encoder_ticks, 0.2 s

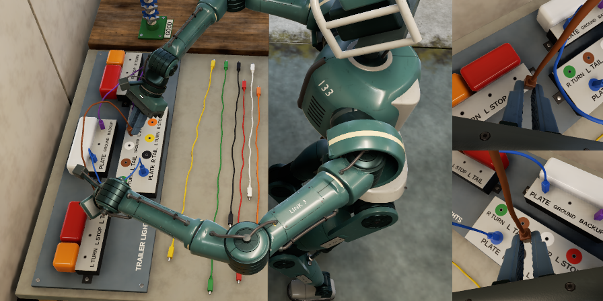R joints 91 21 -98 81 81 -47 20, 605 10 146, 43 42 -80, 70 -71 0, 12. L joints 86 43 -88 68 101 -56 -26, 652 238 152, 40 -39 -83, -72 -69 -2, 12. Torso joints 374. Base. Camera 314 802 1214, 2 -56 -83, -100 -5 0
3084,2290,931,2965,2965,1513,2273,12,3030,2542,1043,2824,3198,1407,1754,12,374,0,0,2048

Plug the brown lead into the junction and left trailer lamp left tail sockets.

3057,2224,905,2884,2957,1558,2271,0,2984,2500,1060,2737,3216,1440,1700,0,371,0,0,2048
